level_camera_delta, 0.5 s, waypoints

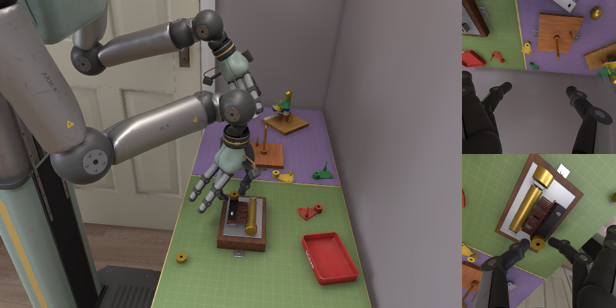R 24 584 694, 0 100 0, -84 0 -54, 30, tips 0 -24 145, 23 103 129, 0 23 147, -23 102 129. L 82 443 928, 57 82 -7, 10 1 99, 92, tips 0 56 145, 23 -102 129, 0 -54 147, -23 -102 129. Base. Camera 666, 2 56 83, 100 -3 0

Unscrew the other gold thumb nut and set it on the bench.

R500500500500526500476t500508498i500496503m500489497r500497503 L500500500500500500501t500500500i500500500m500499500r500500500 B500500500
